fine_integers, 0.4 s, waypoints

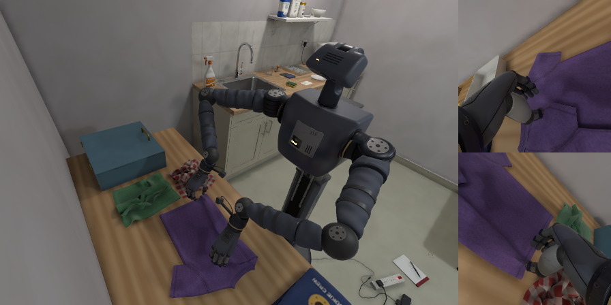R 455 -250 855, -14 0 -99, 99 4 -14, 32, tips 15 23 124, 21 70 125, 4 70 125, -12 70 122, -27 73 109. L 547 44 863, 0 0 -100, -97 -25 0, 32, tips 15 -24 124, 21 -70 125, 4 -70 126, -13 -71 122, -28 -73 109. Base. Camera 832 346 1690, -53 -58 -62, -78 62 9
45509,-25013,85513,-21041,-21943,1500,3188,1513,2339,12417,2107,7027,12538,418,7027,12493,-1241,6988,12199,-2731,7255,10884,54747,4385,86285,-24782,19281,15,3166,1510,-2361,12429,2105,-7019,12489,427,-7035,12563,-1291,-7060,12154,-2795,-7255,10887,0,0,0

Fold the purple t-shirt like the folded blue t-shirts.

52008,-25825,89275,-22256,-22101,50,3238,1519,2309,12420,2056,7083,12486,415,7023,12489,-1238,6995,12196,-2773,7182,10953,61100,4475,90273,-24072,20166,40,3180,1534,-2397,12418,2108,-7013,12491,430,-7042,12560,-1313,-7060,12207,-2787,-7262,10884,-1,0,-2
